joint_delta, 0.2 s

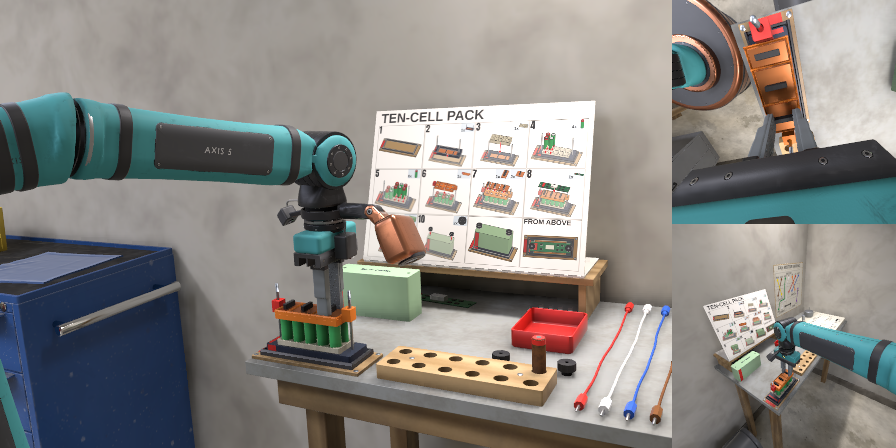R joints -19 -13 113 1 80 72, 496 152 94, 0 1 -100, 80 60 1, 25. Base. Camera 140 -806 412, 36 91 -19, 92 -38 -7

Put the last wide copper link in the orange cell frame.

R495501500493500507493 B500500500
